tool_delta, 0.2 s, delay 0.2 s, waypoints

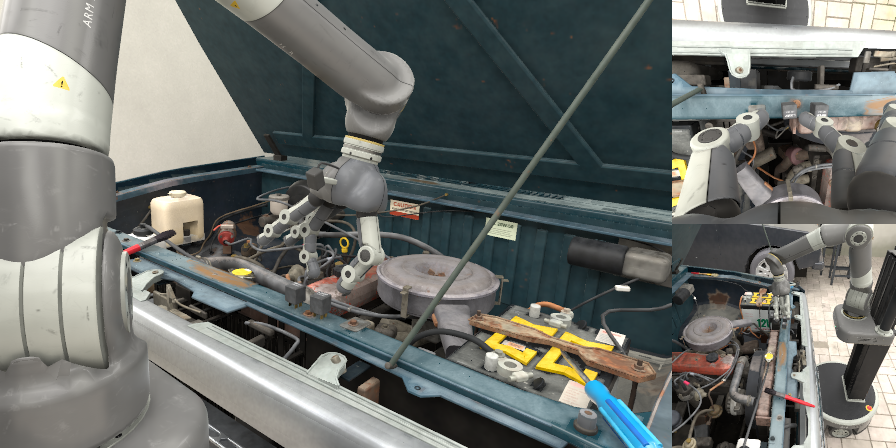R 0 250 681, -22 97 -9, -74 -10 66, 40, tips 0 -33 176, 30 125 157, 0 31 178, -30 124 157. Camera 1228, 1 25 97, 100 -4 0

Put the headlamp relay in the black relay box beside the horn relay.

R496505525502501491493t500503500i500498502m500495499r500499500
